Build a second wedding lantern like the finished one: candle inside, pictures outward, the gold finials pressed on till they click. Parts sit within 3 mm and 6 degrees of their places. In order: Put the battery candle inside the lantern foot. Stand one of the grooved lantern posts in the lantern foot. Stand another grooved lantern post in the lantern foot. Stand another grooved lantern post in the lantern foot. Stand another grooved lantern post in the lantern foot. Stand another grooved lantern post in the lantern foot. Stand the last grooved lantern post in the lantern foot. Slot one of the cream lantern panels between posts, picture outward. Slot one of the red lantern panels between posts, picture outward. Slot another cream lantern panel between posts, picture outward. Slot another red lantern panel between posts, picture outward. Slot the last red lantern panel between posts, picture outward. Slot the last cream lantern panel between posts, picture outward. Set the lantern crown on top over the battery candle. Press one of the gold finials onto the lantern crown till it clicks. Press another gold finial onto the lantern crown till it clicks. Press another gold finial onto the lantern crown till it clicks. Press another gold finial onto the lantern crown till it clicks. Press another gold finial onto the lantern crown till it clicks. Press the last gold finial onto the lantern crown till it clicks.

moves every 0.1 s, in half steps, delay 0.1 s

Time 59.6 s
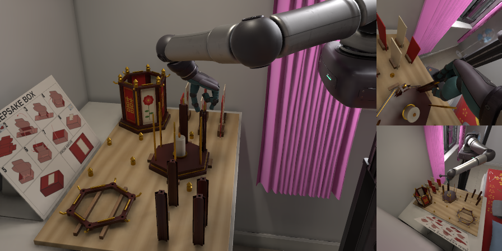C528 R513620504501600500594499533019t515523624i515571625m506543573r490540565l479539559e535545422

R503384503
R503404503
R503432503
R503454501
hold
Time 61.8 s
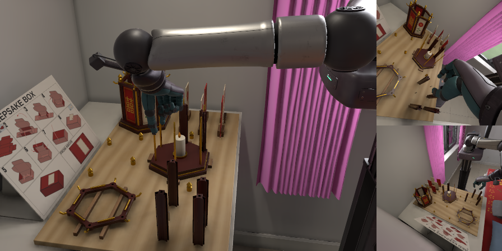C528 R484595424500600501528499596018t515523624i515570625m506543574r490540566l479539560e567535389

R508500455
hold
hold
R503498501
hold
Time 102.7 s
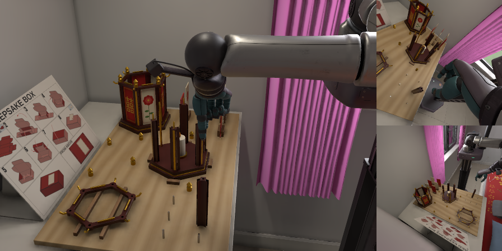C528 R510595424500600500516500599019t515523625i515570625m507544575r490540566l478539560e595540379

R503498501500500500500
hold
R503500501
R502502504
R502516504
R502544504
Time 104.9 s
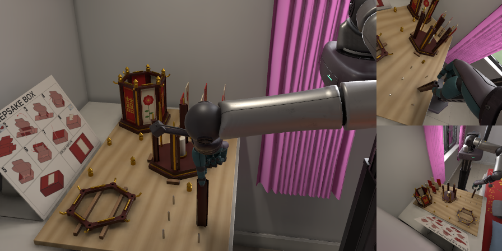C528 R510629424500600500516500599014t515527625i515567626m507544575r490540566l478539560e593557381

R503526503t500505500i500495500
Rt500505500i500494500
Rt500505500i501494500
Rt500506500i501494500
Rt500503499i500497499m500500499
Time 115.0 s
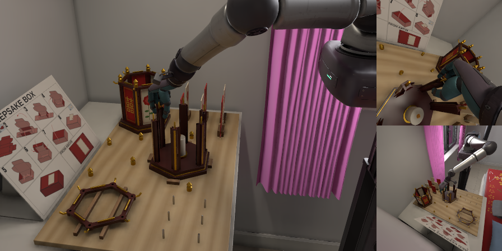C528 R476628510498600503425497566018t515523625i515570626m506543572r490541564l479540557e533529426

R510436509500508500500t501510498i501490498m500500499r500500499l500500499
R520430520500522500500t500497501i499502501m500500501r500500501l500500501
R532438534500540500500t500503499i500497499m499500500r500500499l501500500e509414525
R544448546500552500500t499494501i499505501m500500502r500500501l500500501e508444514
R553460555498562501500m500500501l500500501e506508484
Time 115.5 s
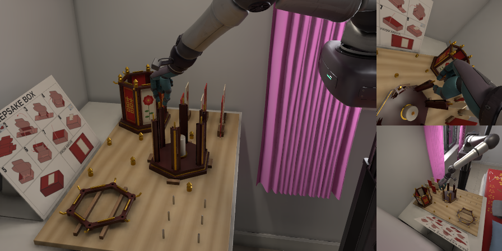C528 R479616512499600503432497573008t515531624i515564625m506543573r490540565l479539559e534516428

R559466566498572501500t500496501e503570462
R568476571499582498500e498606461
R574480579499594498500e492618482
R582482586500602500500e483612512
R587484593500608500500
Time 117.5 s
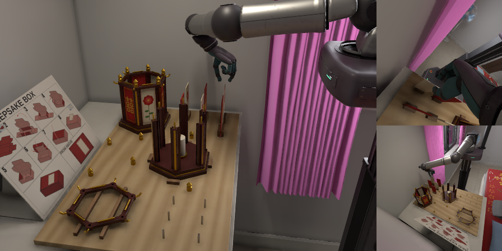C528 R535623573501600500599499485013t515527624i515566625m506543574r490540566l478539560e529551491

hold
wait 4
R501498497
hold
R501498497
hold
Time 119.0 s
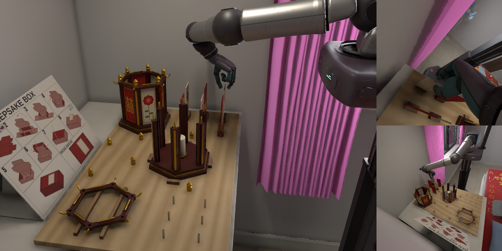C528 R535630572500600500599500485007t515532624i515563625m506543574r490540566l478539560e529554491

R504512498i501496500
Rt500504500
Rt499504500i500496500
Rt500504500i500497500
Rt500504500i500496500
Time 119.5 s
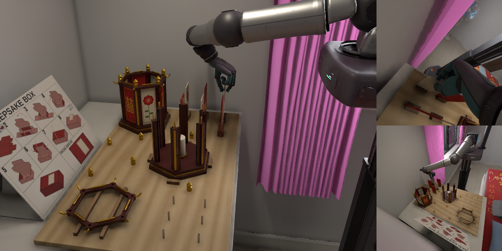C528 R535633572499600500599501485000t515538624i516559625m506543574r490540566l478539560e530555492

Rt500504500i500496500
R502496499t500504500i500496500
R502490499t500501500i500499500
R502480499t501505498i501495498m500500499r500500499l501500499e498498496
R502468499t501507497i501494497m500500497r500500497l501500497
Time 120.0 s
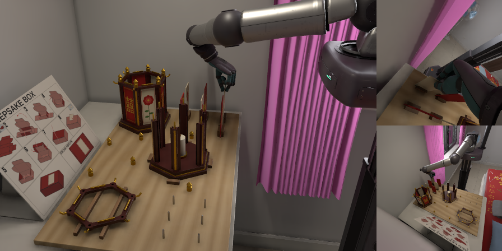C528 R535632572499600500599501485000t515540625i516556626m506543574r490540566l478539560e530555492

R502458499t500509497i501492497
R501460497t500508498i501493498m500500497r500500497
R501468497m500500497r500500497l500500498
R502480499t501507498m500500497l500500498
Rm500500497r500500497l500500498
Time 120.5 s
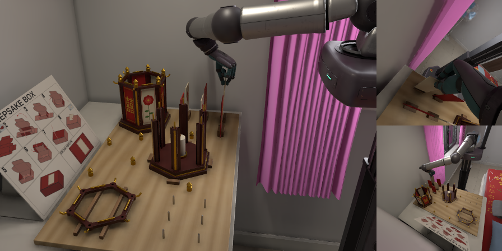C528 R535625572499600500599501485000t515542624i516555625m506543570r490540562l479539556e529552490

Rm500500497r500500497l500501498
hold
Rm500500497r500501498l500501498
hold
Rm500501498l501499500
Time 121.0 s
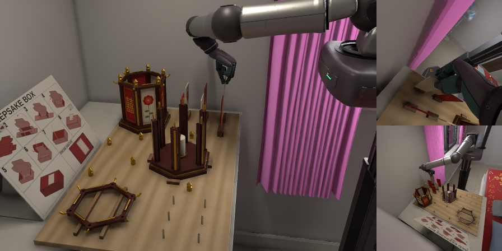C528 R535624572499600500599501485000t515542624i516555625m506544566r490541558l478540553e529551490

hold
hold
hold
hold
hold
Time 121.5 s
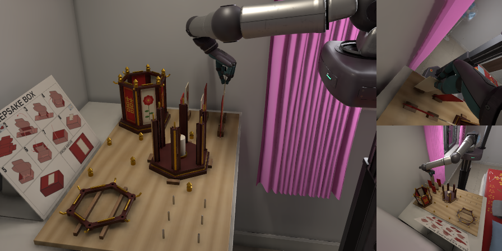C528 R535624572499600500599501485000t515542624i516555625m506545565r491541558l479539553e529551491

hold
hold
hold
hold
R502482499
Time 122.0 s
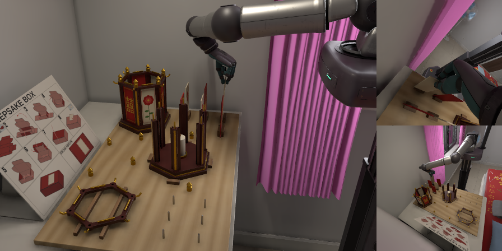C528 R535624572499600500599501485000t515542624i516555625m506545565r491541558l479539553e529551491

R501460497
R499420494500496500500e488466483
R494384487500488500500e483448466
R481356471499470498500e477438434
R466348454499448498500
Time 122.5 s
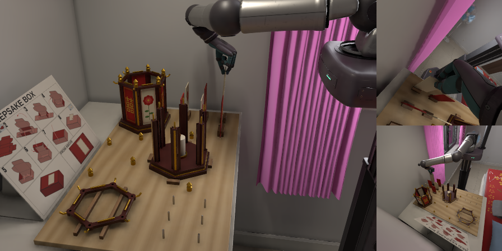C528 R534611571499600500599500489000t515542624i516555625m506545565r491541558l479539553e527546488

R450362430497424499500
R437386416497406499500e488446339
R431416408498396496500
R429438404498392496500
R429454404498390495500
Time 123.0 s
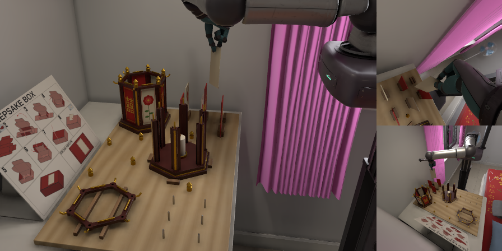C528 R523587557501600498589500545000t515542624i516555625m506545565r491541558l479539553e523533461

R428460405499390494500e540456352
R428462405500390496500e549454363
R428464405500390496500e557442377
R428464407501390497500e563428394
R430464406503390497500
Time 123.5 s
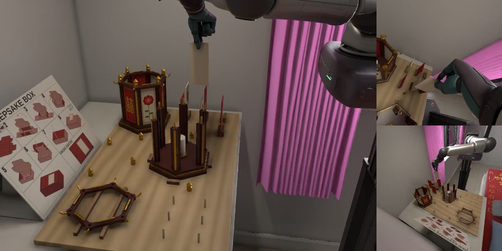C528 R507578537505600500530499595000t515542624i516555625m506545565r491541558l479539553e531523430

R428464407503392497500
R430462406503392497500
R429464409503390497500e577362490
R431464408504390498500e577350521
R431472408504390498500e573346557
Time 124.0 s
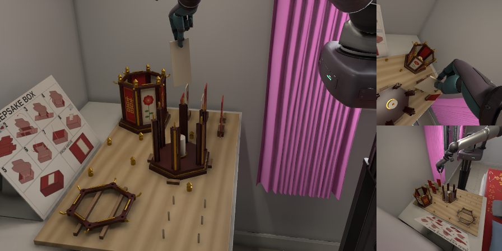C528 R492571517506600506454497589000t515542624i516555625m506545565r491541558l479539553e546501417

R431484408504392498500e565350594
R433512412503394501500e547372628
R439538420503404503500e523404647
R454566440503428503500e498446639
R470582463502454504500e476482615
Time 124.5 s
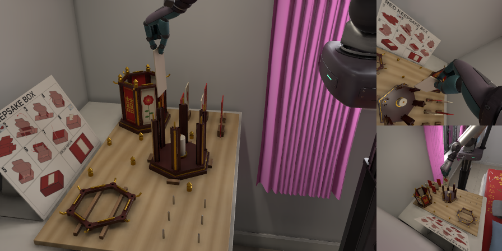C528 R478573499500599510406497535000t515542624i516555625m506545565r491541558l479539553e558473436

R487578481501476502500e469504579
R498560495
R502534499
hold
hold
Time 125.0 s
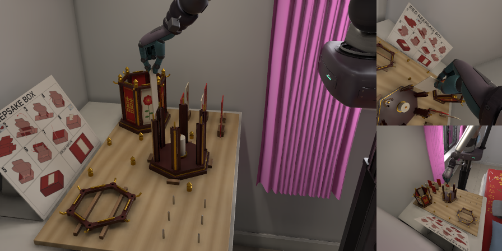C528 R474586496498599511402496520000t515542624i516555625m506545565r491541558l479539553e553472451

hold
R503500503
hold
hold
hold
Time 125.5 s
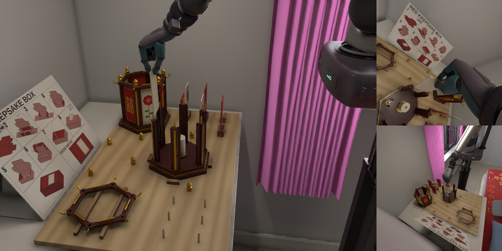C528 R475586496498599511402496520000t515542624i516555625m506545565r491541558l479539553e553472451

hold
hold
R503500503
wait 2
R503498503
hold
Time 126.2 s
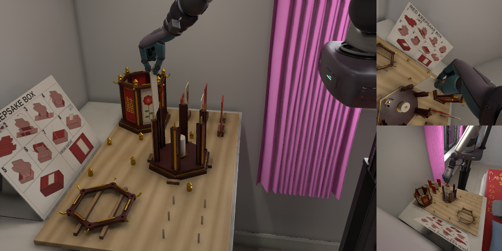C528 R475586496498599511402496520000t515542624i516555625m506545565r491541558l479539553e553472451

hold
hold
R505498502501498502500
R505498502503496501500
R505500502
R503504501
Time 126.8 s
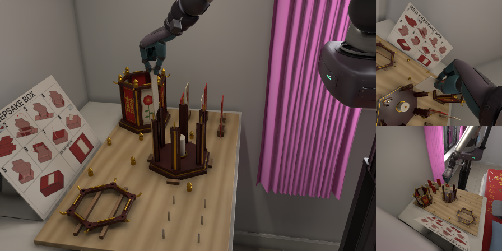C528 R475586496497599511402495519000t515542624i516555625m506545565r491541558l479539553e553472451

R503508501
R503510501
R503510501
R502508499
R503506497
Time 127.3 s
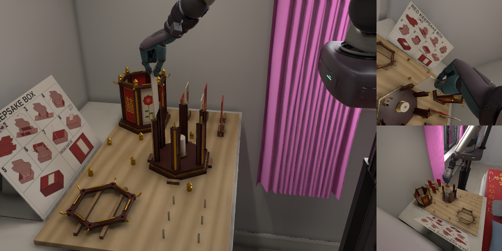C528 R475588496497599512402495519000t515542624i516555625m506545565r491541558l479539553e552473450

R502502495
R503504497
R503506501498500501500
R504508509494500501500
R504510518488500503500
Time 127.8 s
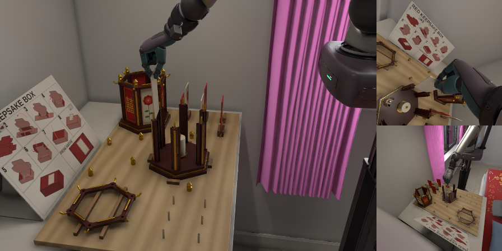C528 R475589495497599512402495519000t515542624i516555625m506545565r491541558l479539553e551474449

R506512524486500502500
R506514528484500503500
R505510522487500501500
hold
hold
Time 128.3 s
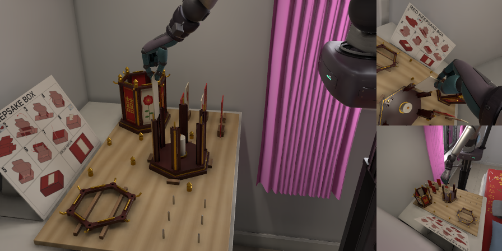C528 R475592499496600502402496519000t515542624i516555625m506545565r491541558l479539553e548476454

hold
hold
R503514501
R503532501
R503562501
R503586501
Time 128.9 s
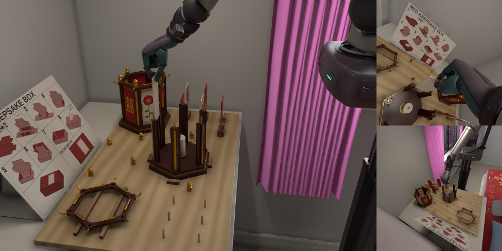C528 R475594499496600502402496519000t515542624i516555625m506545565r491541558l479539553e546478455

R503602501
R503608501501502502500
R503606501
R503600501
R503578501
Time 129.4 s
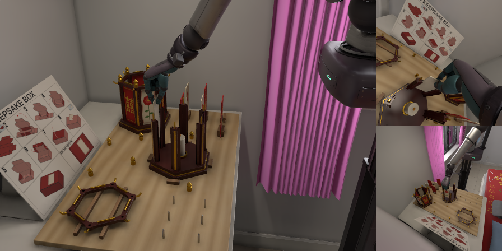C528 R475614499496600502402496520000t515542624i516555625m506545565r491541558l479539553e535495450

R503556503500502500500
R503530501
hold
hold
R503500501
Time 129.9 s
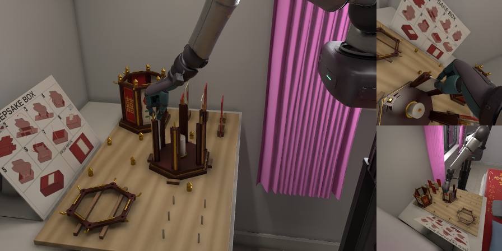C528 R475626499496600502402496520000t515542624i516555625m506545565r491541558l479539553e531506448

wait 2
Rt501503499i501496499
R503502501t500499500i500499500
Rt500498500i500502500
Rt500496500i499504500
Rt500488500i499511500m500500502r500500502l500500502
Rt500487500i499512500m500501504r500498503l500500503
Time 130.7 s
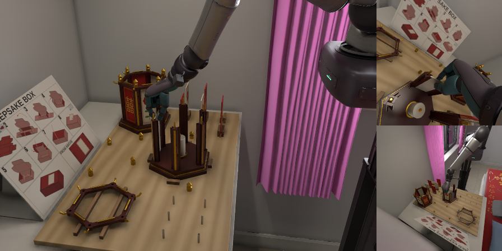C528 R475626499496600502402496520000t515538625i516558626m506545565r491541558l479539553e530506448

Rt500490500i499507500m500499507r500499505l500500503
Rt500496500l500500504
Rm500500502r499501503
R503488501m500500502r499501503
R503472503m500500502r500500502l500500501
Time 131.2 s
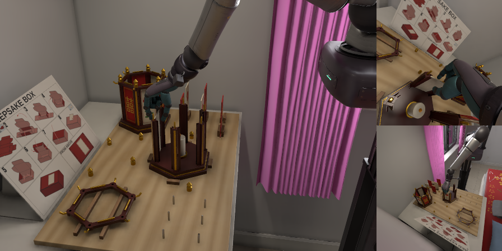C528 R475626499496600502402496520013t515527625i515567626m507544571r490540564l479539558e530506448

R504450509m500500502r500500502l500500501
R508430518m500500502e525434526
R519422548500498500500
R531424585499496498500
R545438622498496496500
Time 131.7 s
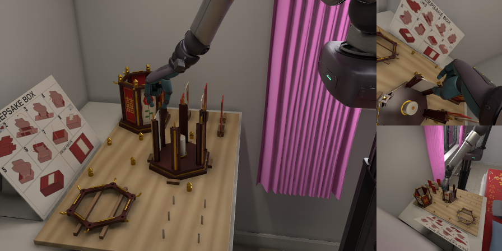C528 R477615503496600502402496520013t515527625i515567626m507544574r490540566l478539560e534497451

R553452645498496496500
R559472658498496496500
R560488661498496496500
R558516651498496496500
R551544635498496496500
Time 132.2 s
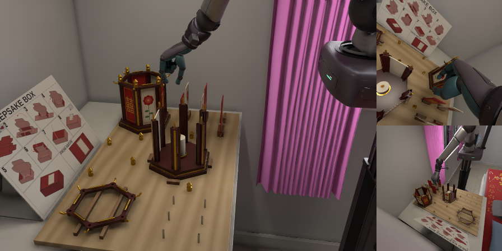C528 R486607530498600501402498517013t515527625i515567626m507544574r490540566l478539560e536492471

R541570602
R528586569499498498500
R516580537e483572547
R509562516
R504538505
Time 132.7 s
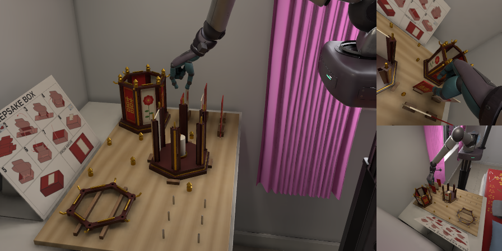C528 R494622551501600500401501515013t515527625i515567626m507544574r490540566l478539560e533505490

hold
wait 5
R501498497
hold
hold
hold
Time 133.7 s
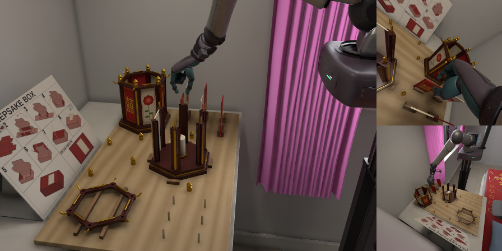C528 R494625551500600500401500515013t515527625i515567626m507544574r490540566l478539560e532509491

R501514497t500503500i500497500
R501532497t500506500i501494500
R501542497i501494500
R504538498499500503500t500506500i501494500
R504524498t500505500i500494500
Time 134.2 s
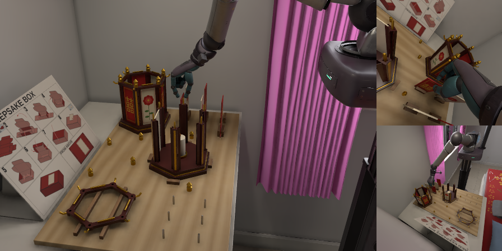C528 R493630550500600500401500515005t515532625i516561626m507544574r490540566l478539560e531512492

R504512500t500505500i500494500
R502502499500500500500t500505500i501494500
Rt500506500i501494500
Rt500506499i501495499
Rt500504498i500495498
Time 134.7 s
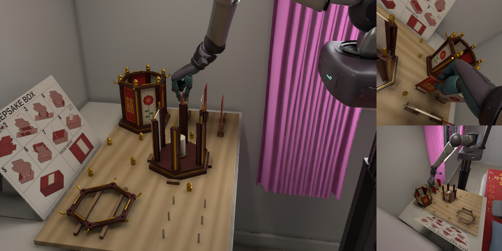C528 R494633551500600500401500515000t515538625i516555626m507544574r490540566l478539560e531514493

Rt501508497i501492497m500500497r500500497l501500498
Ri501494498
R502490499i501496498m500500497r500500497l501500497
R502480499m500500497r500500497
R502466499m500500497r500500497l500500498
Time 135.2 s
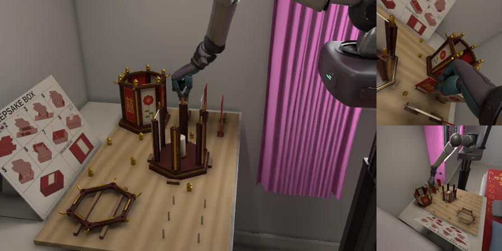C528 R494632551500600500401500515000t515537625i517550625m507544571r490540563l479539557e531514493

R502458499m500500497r500500497l500500498
R502460499
R502468499i500497499m500500497r500501498l501501498
R502480499
hold
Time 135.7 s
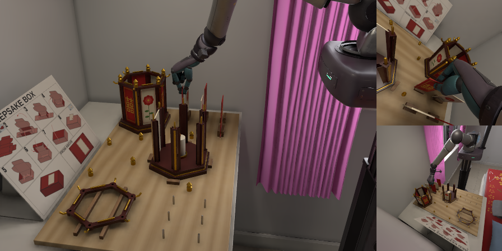C528 R494625550500600500401500515000t515537625i517551625m507544567r490540559l479540554e532509491

Rm500501498r500501499l500501498
hold
hold
Rt502509497r499501499l501499500
hold
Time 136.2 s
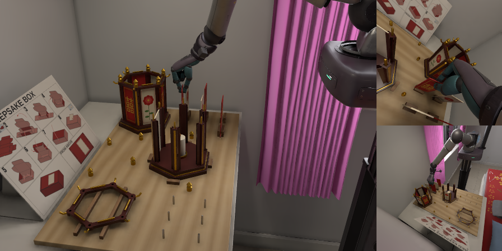C528 R494624550500600500401500515000t515538625i517551625m507545564r490541558l479541552e532508491

hold
Rt501508498
Rl501500501
hold
hold
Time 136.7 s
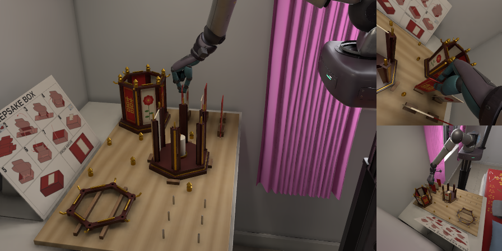C528 R494624550500600500401500515000t515538625i517551625m507545564r490542558l479540553e532508491

hold
hold
R502484499
R504466498e503480488
R505430496e511454475
R506398489e519430463
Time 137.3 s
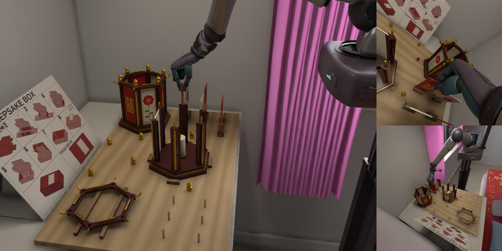C528 R494622551500600500401500515000t515538625i517551625m507545564r490542558l479540553e533507491

R509368472503500501500e532404444
R516356452e544388426
R522356427504502500500e556382408
R529366406504504500500
R533380387504504500500
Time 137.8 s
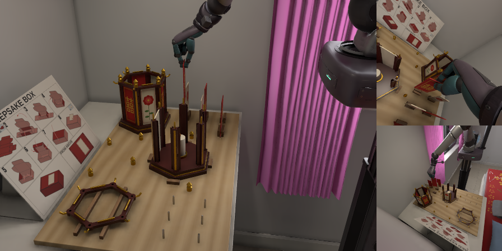C528 R496595542499600502401499516000t515538625i517551625m507545564r490542558l479540553e539488479

R538396372504504500500
R542410361506504499500
R545424354506506499500e631408401
R545442349506506499500e638422417
R545462354506506499500
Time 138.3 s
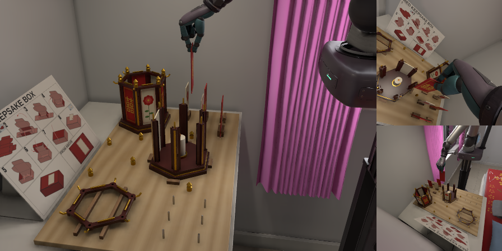C528 R503575515499600507402497519000t515538625i517551626m507545564r490542558l479540553e561464457

R538494372506504499500
R533526396
R524560430504502498500
R515578459
R507572482
